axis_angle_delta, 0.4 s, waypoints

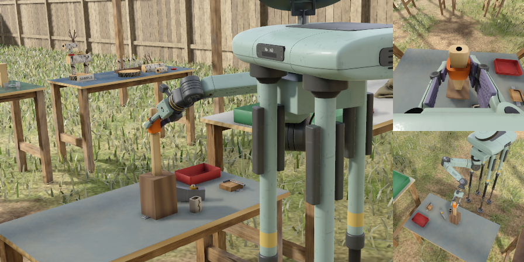R 768 220 343, 77 30 -57, 37 -93 0, 43. Base. Camera -1097 818 784, 90 -37 -24, -39 -92 -4

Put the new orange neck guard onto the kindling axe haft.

position: 0.0 0.0 -0.9; rotation: -0.43 0.88 0.17 0.1; gripper: 3.9
base: 0.0 0.0 0.0
